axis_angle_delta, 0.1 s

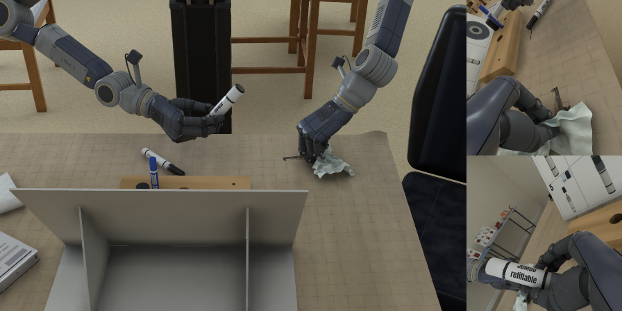R 389 53 982, -16 98 -12, 98 15 -10, 16, tips 15 30 124, 24 62 126, 6 60 124, -10 43 56, -22 42 51. L 401 261 886, 1 0 -100, -33 95 0, 0, tips 15 -38 125, 23 -49 125, 6 -47 125, -10 -43 56, -22 -42 51. Base. Camera 1465 98 1691, -80 -1 -60, 0 100 -1

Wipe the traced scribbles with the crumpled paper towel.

right position: 0.0 0.0 0.0; gripper: 0.1; thumb: 0.2 1.1 -0.3; index: -0.1 -0.8 -0.2; middle: 0.0 -0.2 -0.1; ring: 0.0 0.0 0.0; little: 0.0 0.0 0.0
left position: -0.4 -4.1 -0.4; rotation: 0.37 0.84 -0.40 0.4; thumb: 0.4 -3.7 -1.9; index: -0.4 1.7 -0.8; middle: -0.3 1.7 -1.1; ring: 0.0 0.0 0.0; little: 0.0 0.0 0.0
base: 0.0 0.0 0.0
